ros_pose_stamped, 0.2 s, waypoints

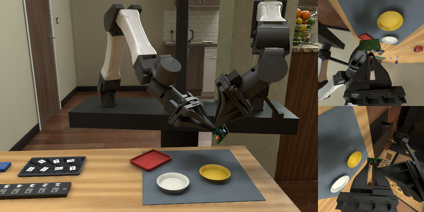R 431 85 112, 41 73 -55, 14 54 83, 9. L 465 101 139, -5 -76 -64, 94 18 -28, 9. Camera 1150 1 379, -96 -8 -28, -8 100 0
right_pose: {position: {x: 0.4312, y: 0.0846, z: 0.1117}, orientation: {x: 0.161, y: 0.866, z: 0.450, w: 0.150}}
right_gripper: {position: 0.0089}
left_pose: {position: {x: 0.4651, y: 0.1015, z: 0.1389}, orientation: {x: 0.533, y: 0.733, z: -0.357, w: 0.227}}
left_gripper: {position: 0.0088}

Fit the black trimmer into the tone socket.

right_pose: {position: {x: 0.4314, y: 0.0848, z: 0.1118}, orientation: {x: 0.164, y: 0.866, z: 0.447, w: 0.155}}
right_gripper: {position: 0.0000}
left_pose: {position: {x: 0.4642, y: 0.1031, z: 0.1370}, orientation: {x: 0.532, y: 0.736, z: -0.356, w: 0.223}}
left_gripper: {position: 0.0039}
